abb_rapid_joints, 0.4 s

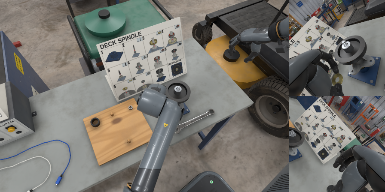R joints 31 107 -20 122 -87 57 -152, 479 -248 285, 1 0 -100, 98 18 1, 44, tips 17 17 123, 26 77 125, 6 77 125, -13 40 67. L joints 37 54 -38 121 59 -66 13, 552 90 161, 2 -2 -100, -67 74 -3, 13, tips 17 -25 108, 26 -65 109, 6 -44 68, -13 -42 61. Torso joints 728. Base. Camera 280 351 822, 43 -30 -85, -59 -81 -1
T_ROB_R: MoveAbsJ [31.2,106.5,-19.7,121.6,-87.1,56.8,-151.6], vmax, fine, tool0;
T_ROB_R: g_MoveTo 43.7;
T_ROB_R: Set_thumb [16.9,16.7,123.1];
T_ROB_R: Set_index [26.3,76.9,124.8];
T_ROB_R: Set_middle [5.6,76.7,124.6];
T_ROB_R: Set_ring [-13.1,40.3,66.7];
T_ROB_L: MoveAbsJ [37.1,53.8,-38.2,120.7,59.5,-66.3,13.3], vmax, fine, tool0;
T_ROB_L: g_MoveTo 12.8;
T_ROB_L: Set_thumb [17.5,-25.0,107.9];
T_ROB_L: Set_index [25.6,-64.8,109.3];
T_ROB_L: Set_middle [5.6,-43.9,68.4];
T_ROB_L: Set_ring [-13.3,-41.5,60.9];
Set_torso [728.4];
Set_base [0.0,0.0,0.0];

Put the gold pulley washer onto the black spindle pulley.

T_ROB_R: MoveAbsJ [31.2,106.4,-19.7,121.6,-87.1,56.9,-151.6], vmax, fine, tool0;
T_ROB_R: g_MoveTo 43.4;
T_ROB_R: Set_thumb [17.0,16.6,123.1];
T_ROB_R: Set_index [26.2,76.2,124.9];
T_ROB_R: Set_middle [5.6,76.6,124.6];
T_ROB_R: Set_ring [-13.3,40.4,66.2];
T_ROB_L: MoveAbsJ [48.0,44.6,-42.7,116.3,59.7,-71.0,15.0], vmax, fine, tool0;
T_ROB_L: g_MoveTo 9.5;
T_ROB_L: Set_thumb [18.0,-26.4,106.8];
T_ROB_L: Set_index [25.6,-60.0,107.4];
T_ROB_L: Set_middle [5.6,-43.8,69.1];
T_ROB_L: Set_ring [-13.2,-41.6,60.9];
